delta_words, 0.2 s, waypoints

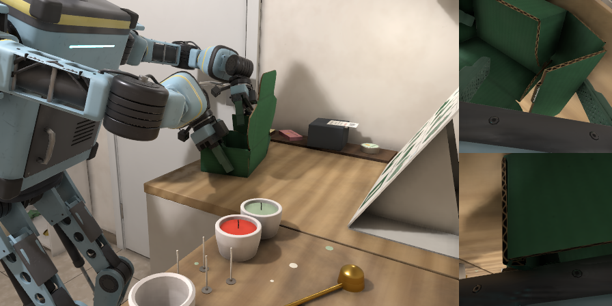R 5 310 870, 53 83 -19, 34 0 94, 9. L 53 255 1072, 10 83 -54, 29 50 82, 110. Base. Camera 1185, 0 30 95, 100 -1 0

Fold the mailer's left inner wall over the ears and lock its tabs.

R down 12 near 1 tipnear 1 tipright 1 close 2 L up 11 near 12 tipnear 3 ccw 1 tipright 1 B500500500
